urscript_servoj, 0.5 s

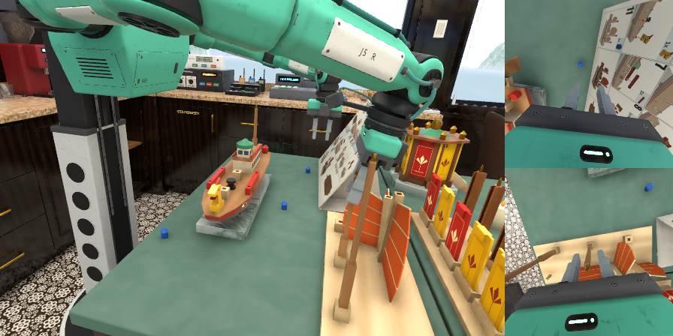R joints 88 34 -103 75 100 -85 -140, 656 -234 975, -22 0 -98, 1 100 0, 34. L joints 73 49 -86 101 -103 83 -37, 582 263 948, 0 0 -100, 100 3 0, 33. Torso joints 727. Base. Camera 586 -742 1200, -22 91 -36, 97 25 4
servoj([1.5418, 0.5884, -1.8056, 1.3130, 1.7517, -1.4854, -2.4361]) # right
rq_move(175) # right
servoj([1.2759, 0.8551, -1.5057, 1.7544, -1.7949, 1.4541, -0.6379]) # left
rq_move(180) # left
set_torso([0.727])
set_base([0.000, 0.000, 0.0000])

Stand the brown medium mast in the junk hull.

servoj([1.5400, 0.5882, -1.8047, 1.3117, 1.7525, -1.4850, -2.4286]) # right
rq_move(254) # right
set_base([0.000, 0.000, 0.0003])
